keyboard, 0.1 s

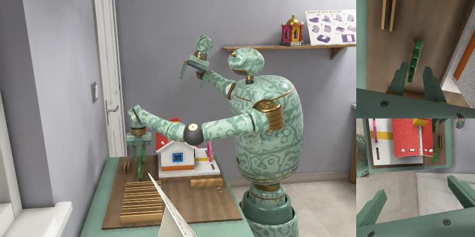R 65 279 1696, -35 88 -31, -88 -42 -21, 110. L -194 583 1377, -1 100 -1, 100 1 7, 28. Base. Camera 1479, -1 28 96, 100 3 0

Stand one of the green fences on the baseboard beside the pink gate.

L> a1 f7 s2
